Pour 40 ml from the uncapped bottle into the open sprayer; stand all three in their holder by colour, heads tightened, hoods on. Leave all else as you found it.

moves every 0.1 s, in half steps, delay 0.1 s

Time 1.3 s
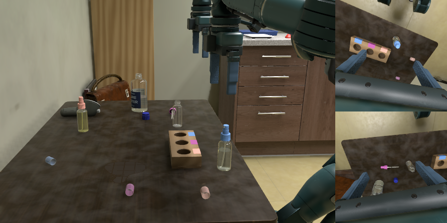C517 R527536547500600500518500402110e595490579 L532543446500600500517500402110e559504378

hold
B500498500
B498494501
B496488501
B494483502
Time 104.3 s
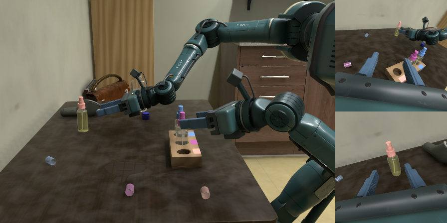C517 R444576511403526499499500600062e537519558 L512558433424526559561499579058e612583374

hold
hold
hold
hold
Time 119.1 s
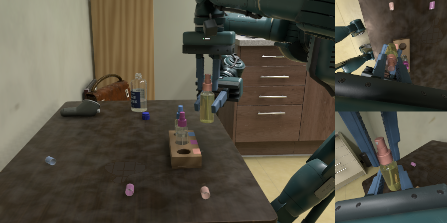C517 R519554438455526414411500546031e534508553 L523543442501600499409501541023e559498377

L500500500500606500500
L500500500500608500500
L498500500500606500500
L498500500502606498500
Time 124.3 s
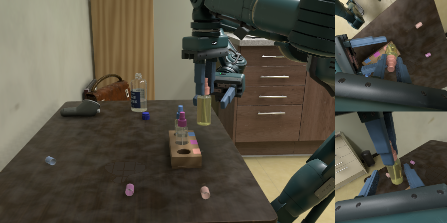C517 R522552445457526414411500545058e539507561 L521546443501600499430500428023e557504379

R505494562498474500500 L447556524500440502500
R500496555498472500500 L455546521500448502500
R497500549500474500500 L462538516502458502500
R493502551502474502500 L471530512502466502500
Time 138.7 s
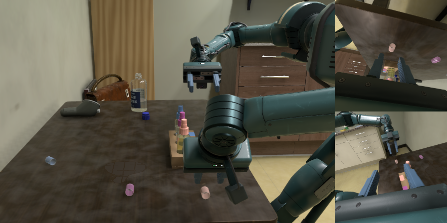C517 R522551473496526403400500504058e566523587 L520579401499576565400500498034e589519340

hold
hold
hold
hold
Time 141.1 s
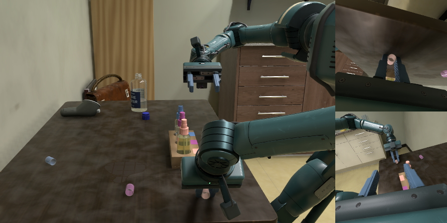C517 R522551473496526403400500504058e566523587 L519591410498577564400500497017e584524344

L500502500500500500494
hold
hold
hold
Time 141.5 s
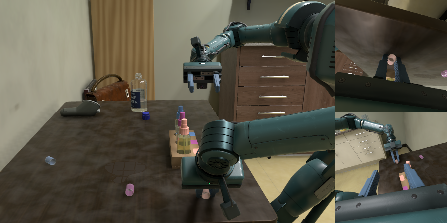C517 R522551473496526403400500504058e566523587 L519591410498576564400500497017e584524344

hold
hold
hold
hold
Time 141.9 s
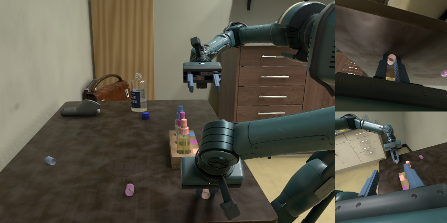C517 R522551473496526403400500504058e566523587 L519591410498576564400500497017e584524344

hold
hold
hold
hold
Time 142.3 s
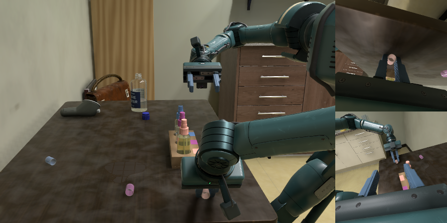C517 R522551473496526403400500504058e566523587 L519591410498576564400500497017e584524344

hold
hold
R498500502 L500500500
R496500517 L500492500
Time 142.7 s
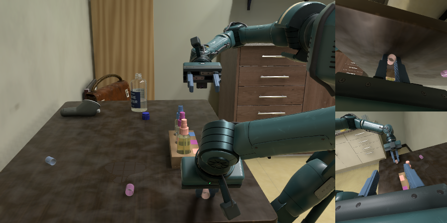C517 R522551473496526403400500504058e566523587 L519591410498576564400500497017e584524344

R492500531 L500480502498500502500
R488500546 L503460508491506507500
R487500550 L506446513480516515500
R492502542 L507438523464530528500
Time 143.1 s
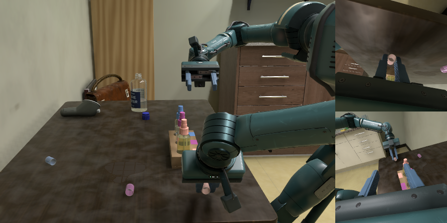C517 R521551479496526403400500504058e570522588 L519587410497578563400498498017e585522343

R496500525 L507438533451542539500
R496500513 L500442540440552547500
L490448544433556552500e453412551
L479450552431558554500e446410571
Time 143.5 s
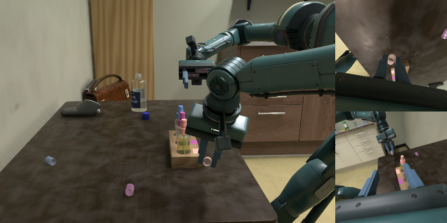C517 R519551485496526403400500504058e573520590 L520574417486594531410475536017e578503349

L470446559431558556500
L464446570431558556500
L459446583431558556500
L462456588437552552500
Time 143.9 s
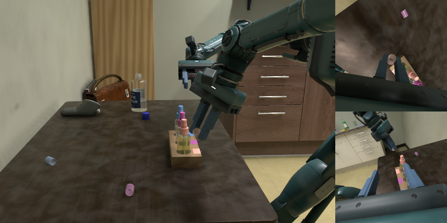C517 R519551485496526403400500504058e573520590 L515564428458591500442473577017e569490364

L467466590444548546500e462460629
L474480572458536534500
L485490551473522522500
L494498525488510512500
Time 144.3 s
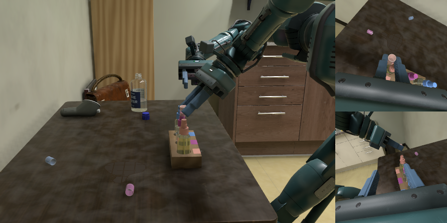C517 R519551485496526403400500504058e573520590 L508557445429569486477496597017e561482389

L497500508497504505500
hold
hold
hold
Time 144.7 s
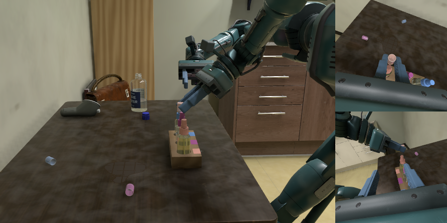C517 R519551485496526403400500504058e573520590 L507557449425564486482500598017e560482393

hold
hold
hold
hold
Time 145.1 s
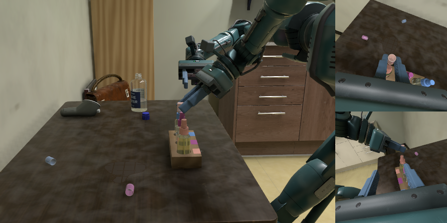C517 R519551485496526403400500504058e573520590 L507557449425564486482500598017e560482393

hold
hold
hold
hold
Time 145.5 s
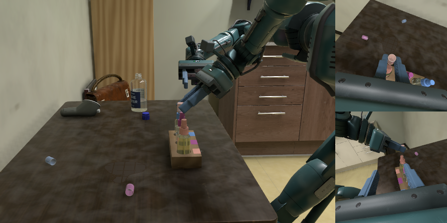C517 R519551485496526403400500504058e573520590 L507557449425564486482500598017e560482393

hold
hold
hold
hold
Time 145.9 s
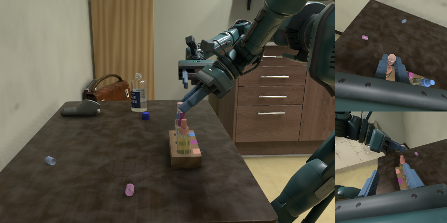C517 R519551485496526403400500504058e573520590 L507557449425564486482500598017e560482393

L504504501499500494500
L510510503500500488500
L513512504502500484500
L511512505502500486500
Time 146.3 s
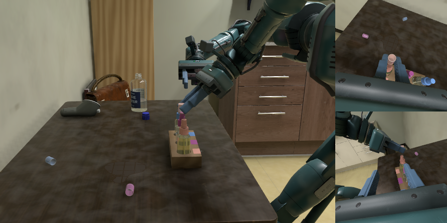C517 R519551485496526403400500504058e573520590 L508558449427567486482501598017e560482393

L506506501503500490500
hold
L500500500
hold
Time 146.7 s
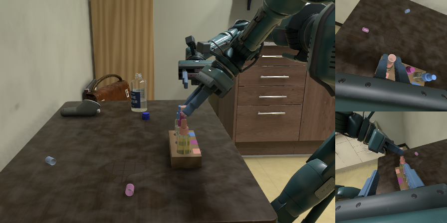C517 R519551485496526403400500504058e573520590 L510559449433573487482501598017e560483391

hold
hold
hold
hold
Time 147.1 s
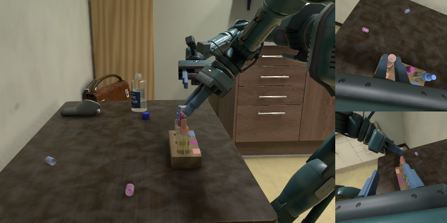C517 R519551485496526403400500504058e573520590 L510559449433573487482500598017e559483392

hold
hold
hold
hold
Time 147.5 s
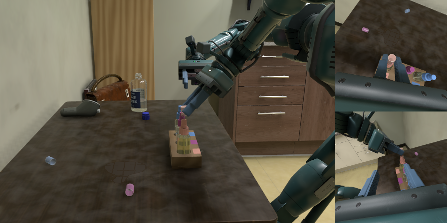C517 R519551485496526403400500504058e573520590 L510559449433573487482500598017e559483392

hold
hold
hold
L500504500
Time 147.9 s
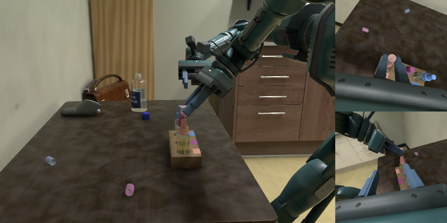C517 R519551485496526403400500504058e573520590 L510559449433573487482500598017e559483392

L500508498498500500500
L498510498
L498510500
L498512500
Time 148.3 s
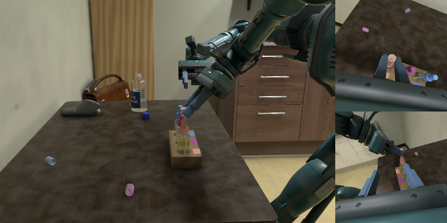C517 R519551485496526403400500504058e573520590 L510561449433573487482501598017e559484392

L500512500
hold
hold
hold
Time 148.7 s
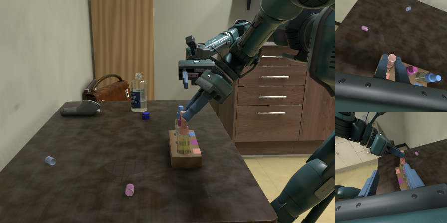C517 R519551485496526403400500504058e573520590 L510563449433573487482501598017e558485393

hold
hold
L498502500
L498504498
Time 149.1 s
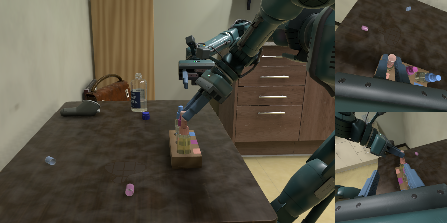C517 R519551485496526403400500504058e573520590 L510563449433573487482501598017e558485393

L498508498e501498504
L498508500
L500508500
L500508500502500502500
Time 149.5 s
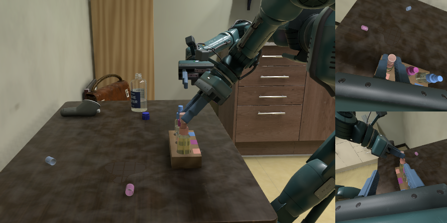C517 R519551485496526403400500504058e573521590 L509564449433573487482501598017e558485393

L502506500511500506500
L502502498520498511500
L504502497517498520500
L504502499508498527500
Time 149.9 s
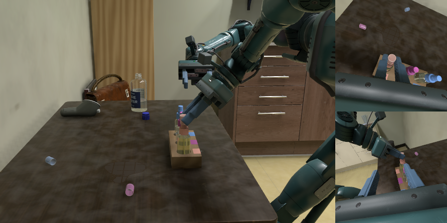C517 R519551485496526403400500504058e573521590 L509565449429570493481491598017e558488389

L504500501496498529500
L502500502488498526500
L503500504480498517500e491498550
L503500504475500508500
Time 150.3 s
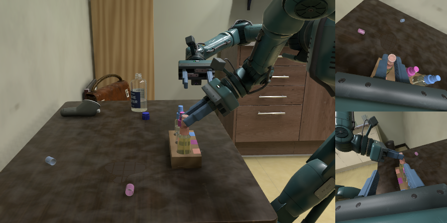C517 R519551485496526403400500504058e573521590 L510565449418556491482490598017e556490394

L500498502473500496500
L498500502476498487500
L496500503483498480500
L498500502492498475500
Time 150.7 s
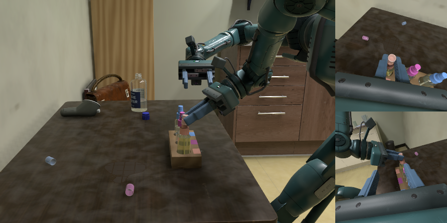C517 R519551485496526403400500504058e573520590 L510565450418554481482508598017e556488402

L498500498504498475500
L498500498513500478500
L497502496518500485500
L500502498521498493500
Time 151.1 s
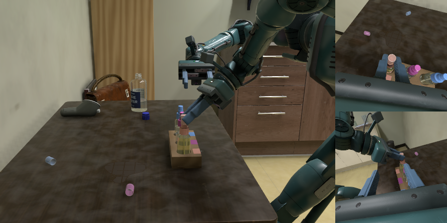C517 R519551485496526403400500504058e573520590 L510565450428567480483510598017e557487398

L502502498523498503500e505502467
L500500498518500512500
L502500500502500516500
L502500502486500516500
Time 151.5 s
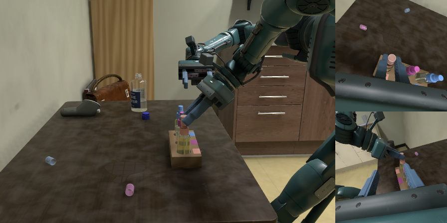C517 R519551485496526403400500504058e573521590 L510565449428569490482496598017e558488391

L501502504485500510500
L500504500
L500504498
hold
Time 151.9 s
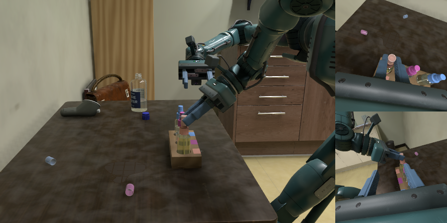C517 R519551485496526403400500504058e573521590 L510566449423562485482501598017e556488396

hold
hold
hold
hold
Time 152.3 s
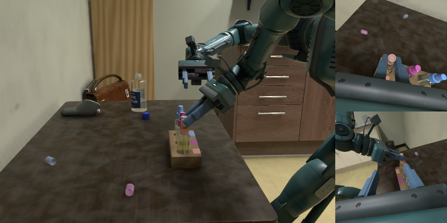C517 R519551485496526403400500504058e573521590 L510566449423562485482501598017e556488396

hold
hold
hold
hold
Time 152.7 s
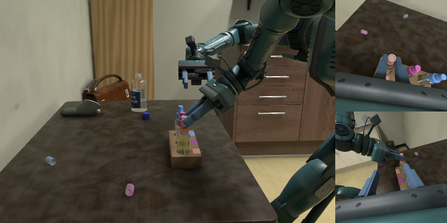C517 R519551485496526403400500504058e573521590 L510566449423563485482501598017e556488396

hold
hold
hold
hold
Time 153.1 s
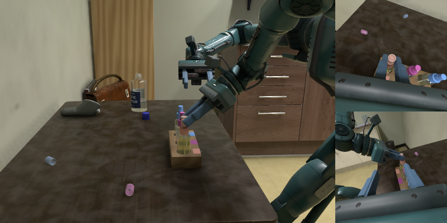C517 R519551485496526403400500504058e573521590 L510566449423563485482501598017e556488396

hold
L500508500
L500514500
L500516500
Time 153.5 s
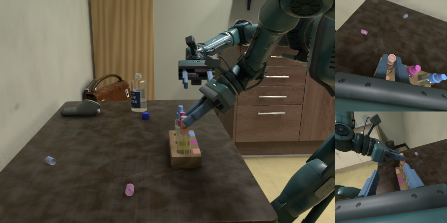C517 R519551485496526403400500504058e573521590 L510566449423562485482501598017e556489396

L502514500
R500500500
hold
L502506500
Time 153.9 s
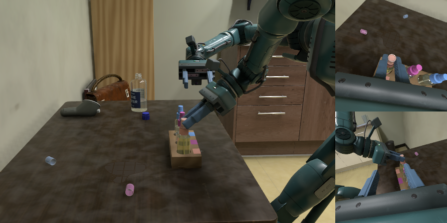C517 R520551485496526403400500504058e573520590 L510567449422561485482501598017e556490396

L502500500
L502494500
L502490500
hold
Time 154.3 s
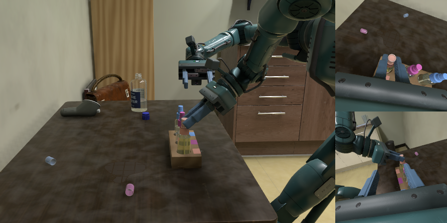C517 R520551485496526403400500504058e573521590 L510567449423563485482501598017e556489396

L500496500
hold
hold
hold
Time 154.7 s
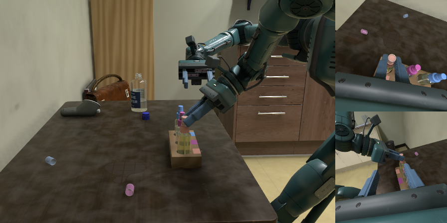C517 R520551485496526403400500504058e573520590 L510566449423563485482501598017e556489396

hold
hold
hold
hold
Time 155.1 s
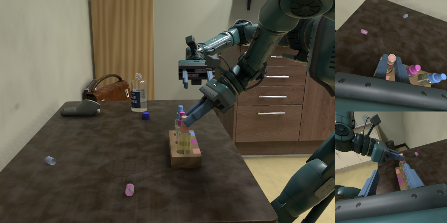C517 R520551485496526403400500504058e573520590 L510566449423563485482501598017e556489396

hold
hold
L500502500
L500506500
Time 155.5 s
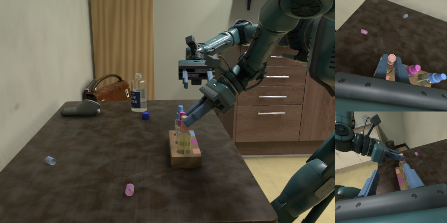C517 R520551485496526403400500504058e573520590 L510566449423563485482501598017e556489396

L500506500
L500506500500500500523
hold
hold
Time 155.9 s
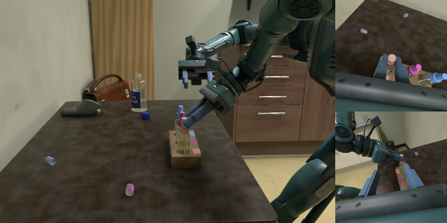C517 R520551485496526403400500504058e573520590 L510567449423563485482501598019e556490396

hold
hold
hold
L502498500
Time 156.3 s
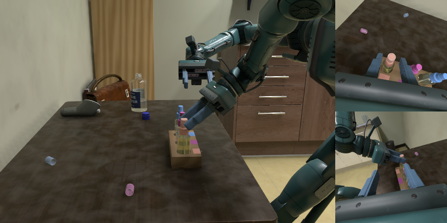C517 R520551485496526403400500504058e573520590 L510567449423563485482501598040e556490396

L506488501
L512474502e508476501
L519454503
L521440505
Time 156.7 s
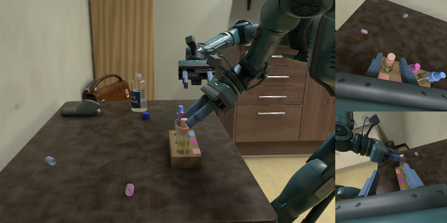C517 R520551485496526403400500504058e573520590 L511565450423563485482501598040e557488396

L517444504
L510456503
L504476499
hold
